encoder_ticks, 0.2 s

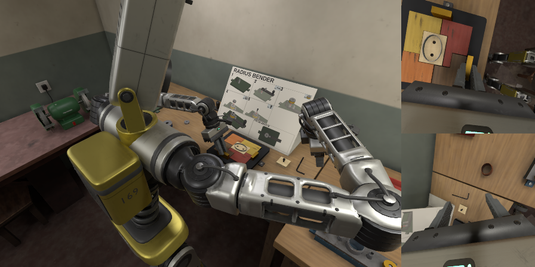R joints 104 71 -98 116 -105 81 106, 463 -332 185, 39 -11 -91, -81 -51 -29, 78. L joints 65 32 -79 110 -105 70 -16, 380 2 50, 0 -42 -91, -100 0 0, 12. Torso joints 480. Base. Camera -163 -442 702, 54 57 -62, 69 -72 -6
3234,2858,930,3366,858,2965,3260,78,2783,2410,1148,3300,857,2849,1872,12,480,0,0,2048

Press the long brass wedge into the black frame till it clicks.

3234,2858,930,3367,858,2965,3260,78,2780,2410,1145,3298,853,2846,1870,0,480,0,0,2048
